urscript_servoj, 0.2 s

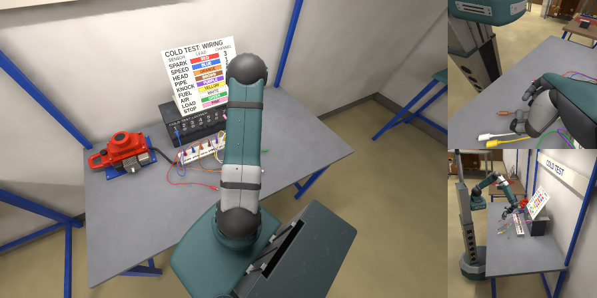R joints 49 43 106 66 -121, 258 -288 133, -52 -19 -83, 8 96 -27, 13, tips 17 28 107, 17 67 108, 6 44 74. Torso joints 747. Base. Head -46 54. Camera -9 120 850, 42 -42 -81, -71 -70 0
servoj([0.8623, 0.7496, 1.8437, 1.1449, -2.1118])
rq_move(222)
set_thumb([0.017, 0.028, 0.107])
set_index([0.017, 0.067, 0.108])
set_middle([0.006, 0.044, 0.074])
set_torso([0.747])
set_base([0.000, 0.000, 0.0000])
set_head([-0.7949, 0.9357])

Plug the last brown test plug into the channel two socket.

servoj([0.8726, 0.8107, 1.8737, 1.1272, -2.3672])
set_thumb([0.016, 0.027, 0.107])
set_index([0.018, 0.067, 0.107])
set_middle([0.006, 0.044, 0.073])
set_base([0.000, 0.000, 0.0001])
set_head([-0.7937, 0.9355])
